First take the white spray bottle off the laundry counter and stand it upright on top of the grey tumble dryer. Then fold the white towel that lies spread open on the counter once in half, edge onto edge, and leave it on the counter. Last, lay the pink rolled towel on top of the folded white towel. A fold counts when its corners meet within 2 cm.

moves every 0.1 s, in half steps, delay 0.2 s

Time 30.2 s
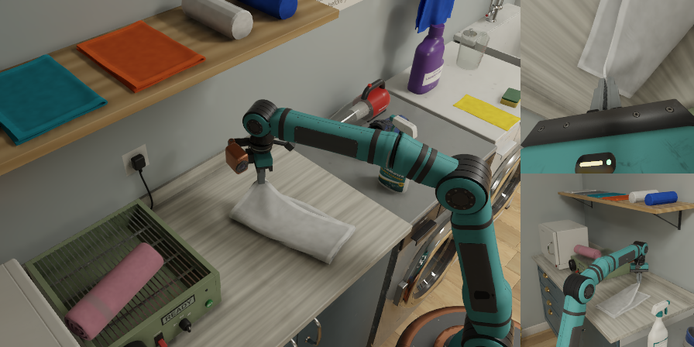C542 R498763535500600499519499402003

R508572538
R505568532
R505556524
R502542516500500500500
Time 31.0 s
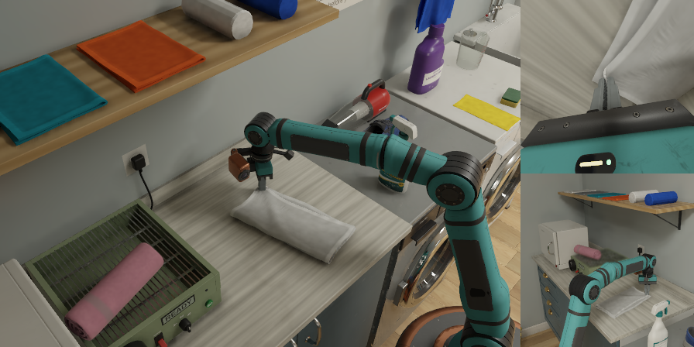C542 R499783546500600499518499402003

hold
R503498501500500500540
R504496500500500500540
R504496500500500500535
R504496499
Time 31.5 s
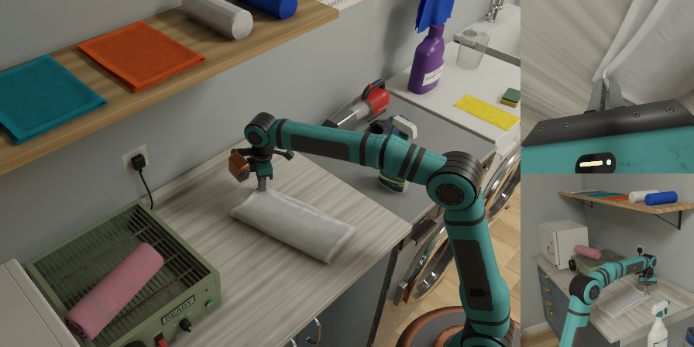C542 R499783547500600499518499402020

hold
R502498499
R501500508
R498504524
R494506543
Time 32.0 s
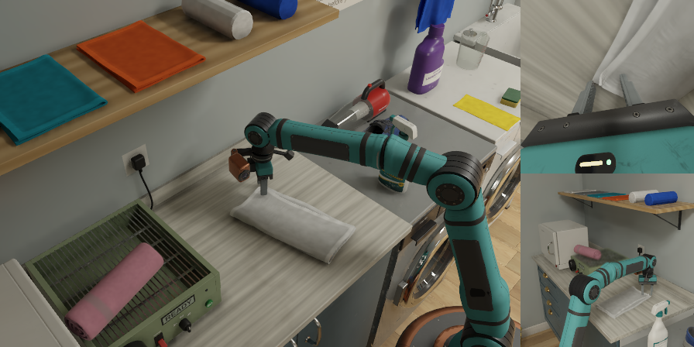C542 R499783546500600499518499402045

R491504557
R489492562
R491478561
R493450543
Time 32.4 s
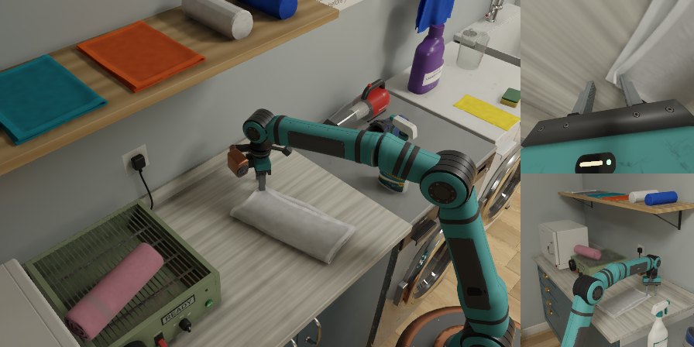C542 R498784554500600499518499402045

R495414515
R490394474502504499500
R481394432502514499500
R471408400502522499500
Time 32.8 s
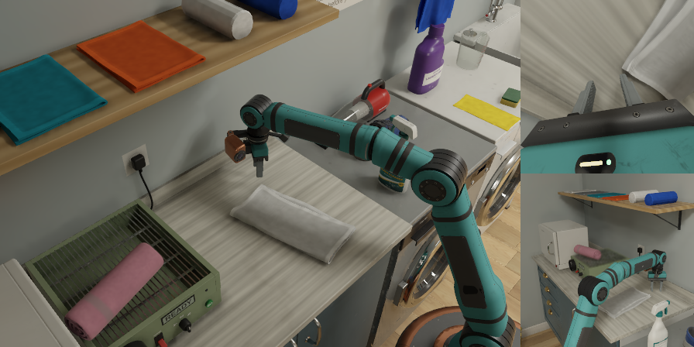C542 R496774561500600499518499402045

R467418382500528500500
R468426380500528500500
R471432387501526502500
R476442406501520502500
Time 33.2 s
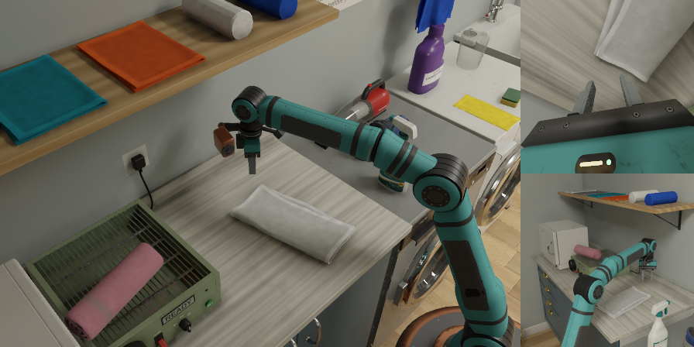C542 R490758543501600500505500400045

R483456430500512500500
R489472459500506500500
R497486480
hold
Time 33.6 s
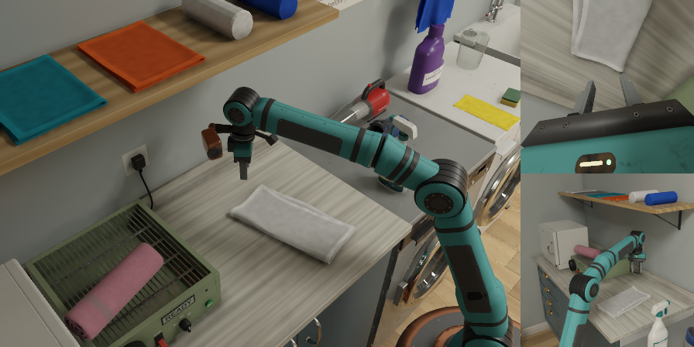C542 R486749528500600501493501400045

hold
hold
hold
R492492484499498503540
R481488465498494505540
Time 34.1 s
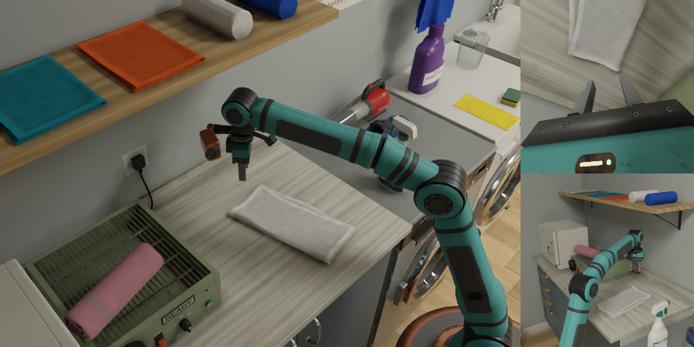C542 R486748526500600501493501400045

R461478434497486510540
R447472409499478513532
R433466388499470520500
R427464378496464525500
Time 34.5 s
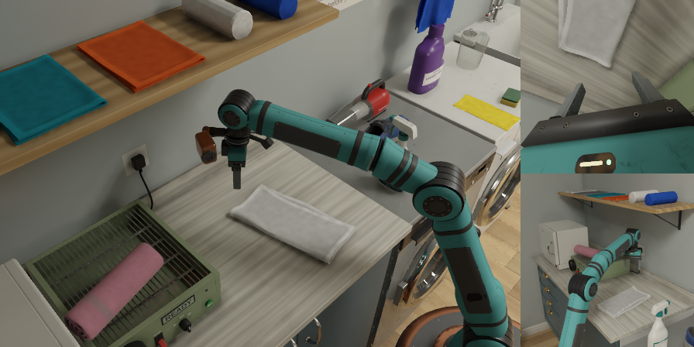C542 R481746518497600499498499400085

R422462375495460527500
R421460373494456530500
R421460372494454530500
R420460370495452532500
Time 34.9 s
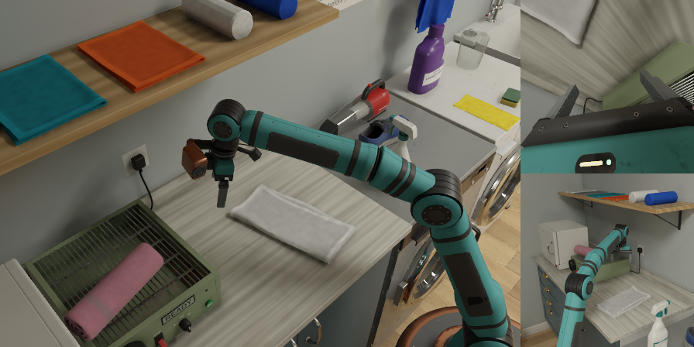C542 R467739497483598496520499402110

R422462369495452532500
R421464367495450532500
R421468367495452532500
R421472367493452533500
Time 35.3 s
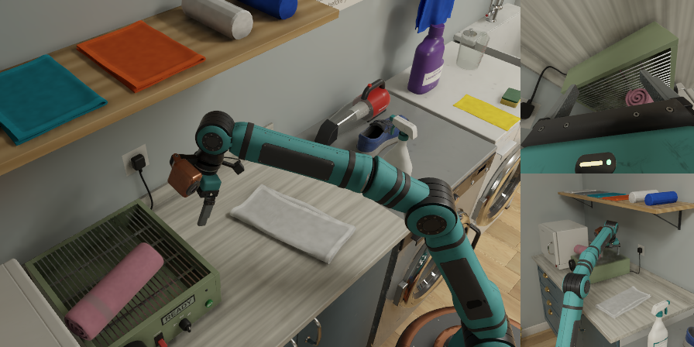C542 R452733473468594486548503412110

R423474366494456530500
R424478368493458528500
R428482373494462525500
R434488386495468521500
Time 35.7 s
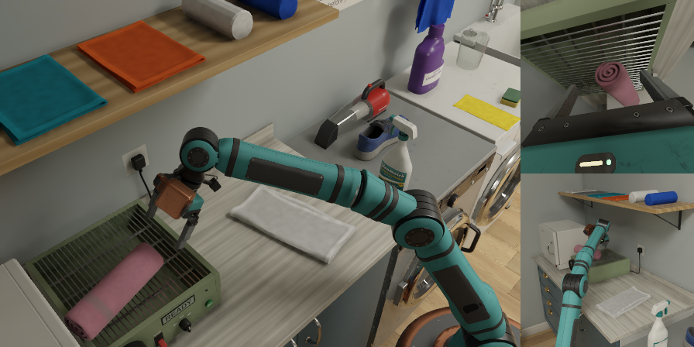C542 R438728449457586472570512429110

R450490412497478516500
R467494440497486510500
R486494467498494505500
hold
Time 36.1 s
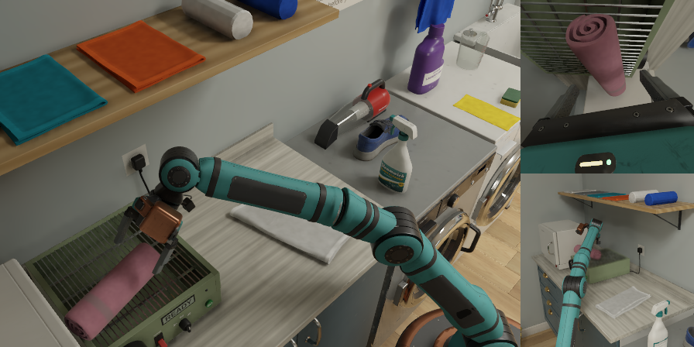C542 R426727430453580463580519443110

hold
hold
R503498501
R501500502
R498510505501494502500
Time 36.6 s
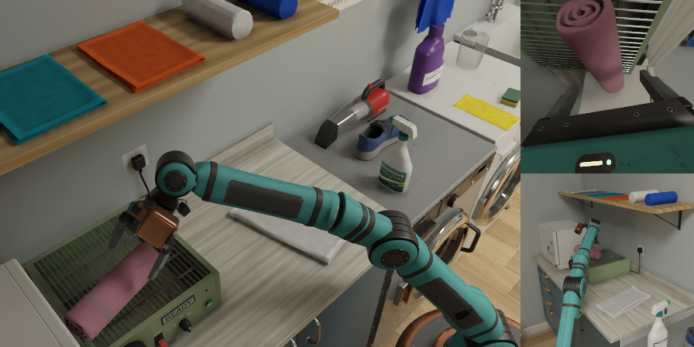C542 R425726427453579461580520444110

R491526505501490502500
R480544497
R470558481
R465564470
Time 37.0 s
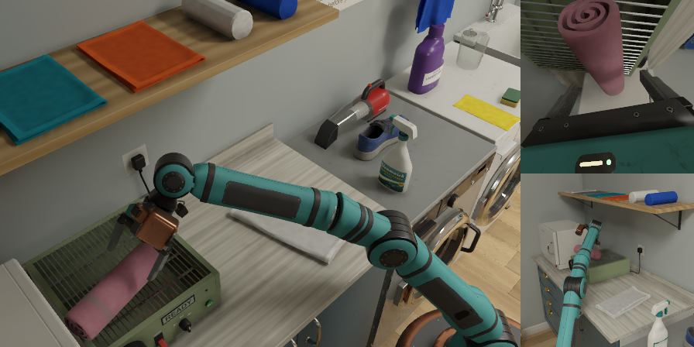C542 R423730428454579460582521447110

R466562466
R474550471
R481538477
R491522486
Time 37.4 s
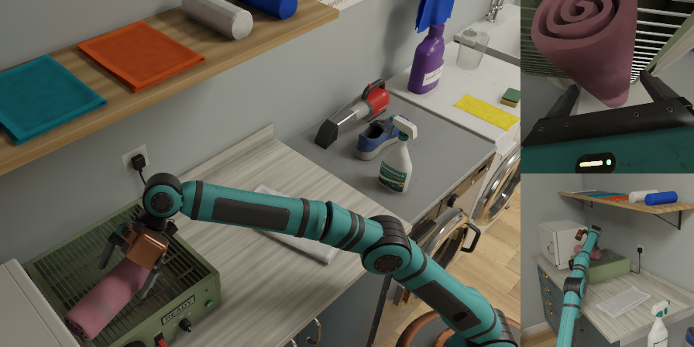C542 R417741423454579459583521448110

hold
hold
R500500500500500500460
R502498499500500500460
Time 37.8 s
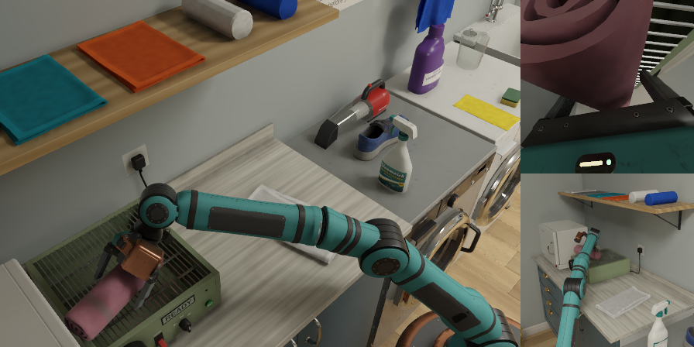C542 R415745421454579459583521448110

R502496499501500502460
hold
hold
hold
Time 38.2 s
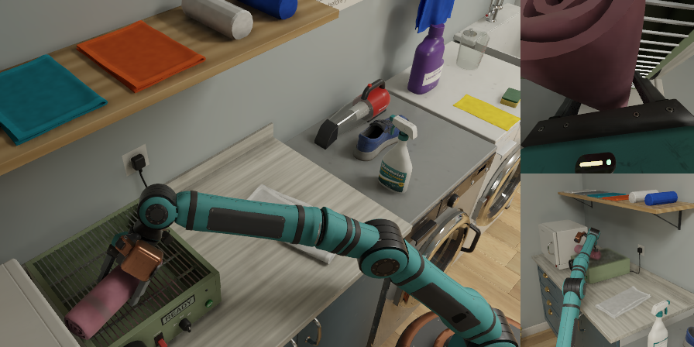C542 R414745421454579460583521448086

hold
hold
hold
hold
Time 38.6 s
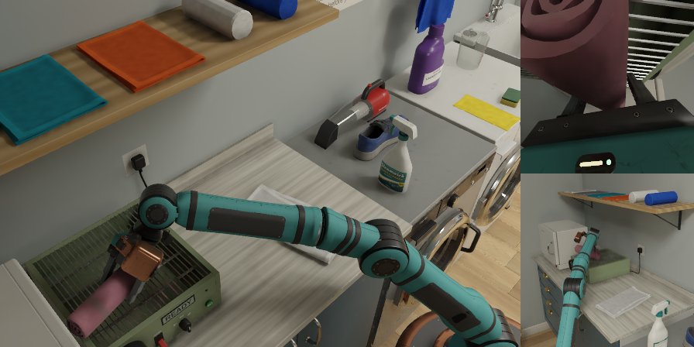C542 R414745421454579460582522448066

hold
hold
R512484504498500501495
R525468510
R548448527498502501500
